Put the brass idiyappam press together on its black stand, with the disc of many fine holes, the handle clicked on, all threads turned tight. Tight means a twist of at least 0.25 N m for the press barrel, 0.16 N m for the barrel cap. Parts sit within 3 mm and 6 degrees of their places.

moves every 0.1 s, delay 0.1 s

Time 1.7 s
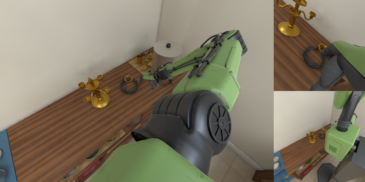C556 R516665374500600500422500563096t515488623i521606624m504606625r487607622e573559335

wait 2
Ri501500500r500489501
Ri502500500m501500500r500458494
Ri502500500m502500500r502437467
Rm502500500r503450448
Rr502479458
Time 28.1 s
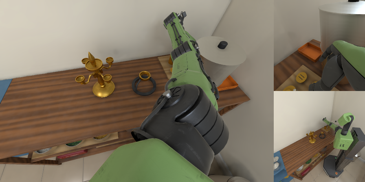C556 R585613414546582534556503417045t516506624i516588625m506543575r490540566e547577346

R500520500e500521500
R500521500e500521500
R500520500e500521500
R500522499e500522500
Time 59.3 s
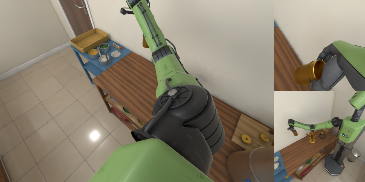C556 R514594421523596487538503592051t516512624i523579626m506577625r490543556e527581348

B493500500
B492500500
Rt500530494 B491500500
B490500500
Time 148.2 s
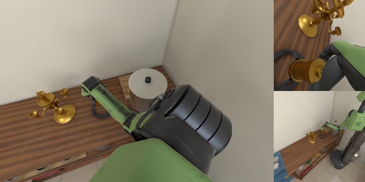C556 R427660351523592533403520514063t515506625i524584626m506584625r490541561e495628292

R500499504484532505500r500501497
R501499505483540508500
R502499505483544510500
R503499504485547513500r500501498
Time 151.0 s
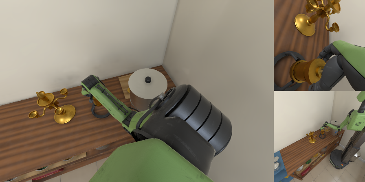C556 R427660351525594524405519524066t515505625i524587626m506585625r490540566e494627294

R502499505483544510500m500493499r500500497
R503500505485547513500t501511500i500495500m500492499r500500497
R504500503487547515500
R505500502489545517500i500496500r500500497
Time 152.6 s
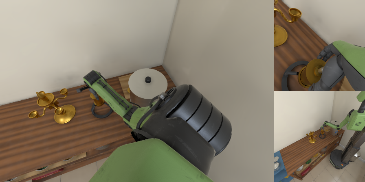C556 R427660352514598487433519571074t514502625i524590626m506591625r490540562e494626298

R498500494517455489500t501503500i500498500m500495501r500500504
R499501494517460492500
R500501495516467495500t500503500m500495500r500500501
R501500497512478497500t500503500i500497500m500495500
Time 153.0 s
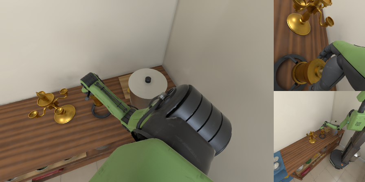C556 R427660352525595520406519529069t515504625i524589626m506587626r490540566e494627294

R501500499507489499500t500499500m500495500
R500500500500500500500i500497500m500499500
R500500501494509501500i500497500
R500500503488521503500t500499500
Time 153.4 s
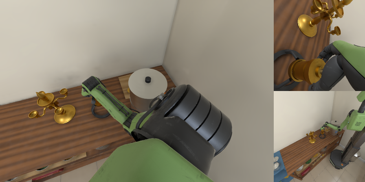C556 R427660351523592533403519514067t515504625i524586626m506585626r490540566e495628292

R500499505484531505500t500501500i500501500m500499500
R501499506483540508500t500505500i499499500m500496499r500500499
R502499505483545510500t500510500i499497500m500494499r500500497
R503500504485547513500t500511500i499495500m500494499
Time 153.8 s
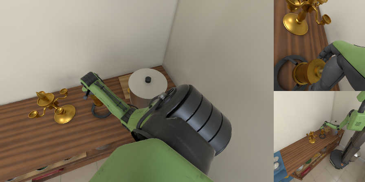C556 R427660352522598500418518554065t515505625i524586626m506584625r490540566e493626298

R504500503487547515500t501511500i500494500m500493499r500500497
R505500502489545517500t502511500r500500497
R505501500491541519500
R505501499494533518500t503511500r500500497
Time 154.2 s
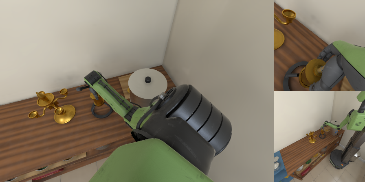C556 R428660352490597476464519591063t514506625i524584626m506584625r490540561e500628297

R504501499496524515500
R502501499498514510500r500501497
R500501499499506505500
hold
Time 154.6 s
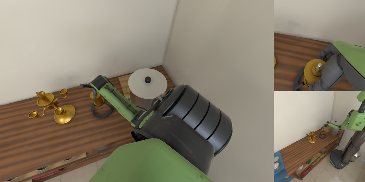C556 R428660353465591479489519598063t515506625i524584626m506584625r490541558e505630294

Rr500501498
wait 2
Rt501505500i499498500m500496500
R498500499500497498500t500499500i500499500m500499500r500499501
R496500499501488491500t500498500i500502500m500501500
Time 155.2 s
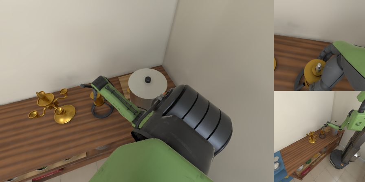C556 R428660353465591479489519598063t515506625i524584626m506584625r490542556e505630294

R495500499503477484500t500497500i500503500m500503500r500500501
R494499498506466481500t500497500i500504500m500504500
R493499498509458480500t500498500
R494499497511454482500i500503500m500504500r500500501
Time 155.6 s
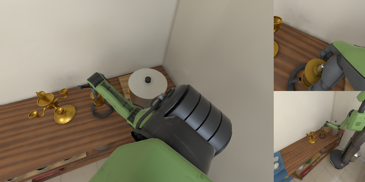C556 R428661352490597476464519591069t515503625i524587626m506587625r490542557e499627297

R496500496513454485500i500503500r500499504
R498500496515454487500r500499505
R499500495517454489500t500503500i500498500m500495501r500499508
R499501494517460492500t500504500
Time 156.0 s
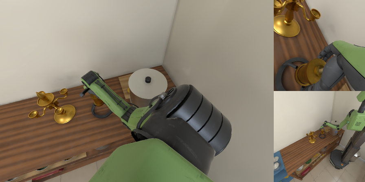C556 R427660352524597505414519547074t515502625i524591626m506591625r490541561e493626296

R500502495516468495500t500504500
R501501497512478497500t500504500i500498500m500495500
R501501498507488499500t500504500i500498500m500495500
R500500500500500500500t500500499m501500500
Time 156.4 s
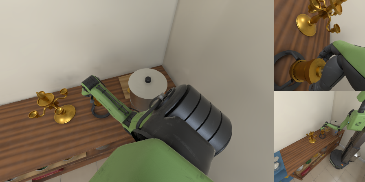C556 R427661352522591535403519512065t515506625i524588626m506585626r490541566e496629291

R499500501494509501500t500499500i500497500
R499499503488521503500
R500499505484532505500
R501499506482540508500t500503500i499501499m500499499
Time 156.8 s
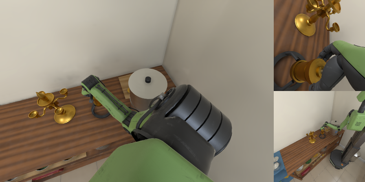C556 R427661352525595520406519529066t515505624i524586626m507586626r490541566e493627295

R502499505483544510500t500508500i499499500m499496499r500500498
R503499504485547513500t501513500i499496500m499494499r500500497
R504499503487547515500t501513500i500495500
R505500502489545518500i500494500m500494500r500500497
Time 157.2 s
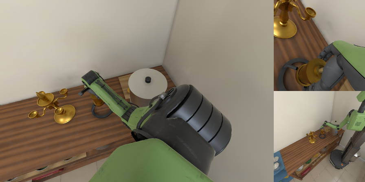C556 R427661352510598484439519577064t514507624i524586626m506585625r490541564e496626298

R505500501491541519500t502512500r500500497
R505501500494533518500i499495500
R504501500496524515500t502509500i499497500m500495500
R502500500498514510500t500503500i500499500m500498500r500500501
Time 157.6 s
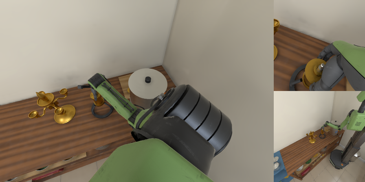C556 R428661352476594476479519596063t514507625i524585626m506586625r490541561e502629296

R500500500499504503500t499499500i500501500m500501500
R497499500501490493500t500498500i500502500m500502500
R495499500503477485500t500497500i500504500m500504500
R494499500506466480500t500496500i500504500m500504500
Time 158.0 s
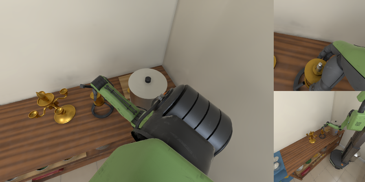C556 R428661352474594477480519596067t514505625i524587626m506587625r490541562e501629296

R494499499509458480500t500498500m500504500r500500501
R495499497511454482500t501499500i500502500r500500502
R496500496513453484500r500500503
R498500495515453487500
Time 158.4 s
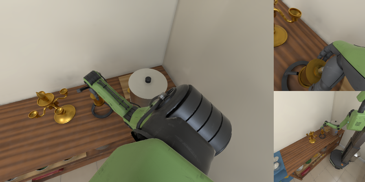C556 R427661352514598487433519571074t514502625i524591626m506592625r490541563e494626298

R498500494517454489500t500503500i500497500m501496500r500500502
R499501494517460492500t500504500m501495500
R500501495516468495500t500504500i500496500m500495500
R501501497512478497500t500504500i500497500m500495500
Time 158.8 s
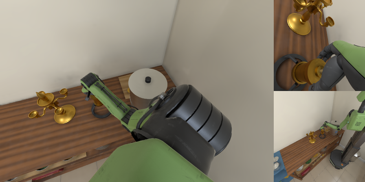C556 R427661351525594524405519524068t515505625i524589626m507588625r490541566e495628293

R501501498507488498500t500499500i500496500m500495500
R500500500500499500500m500500499
R499500501494510501500t500503500i499500500m500499500
R500499503488522503500t500508500i499498500m500497500r500500498
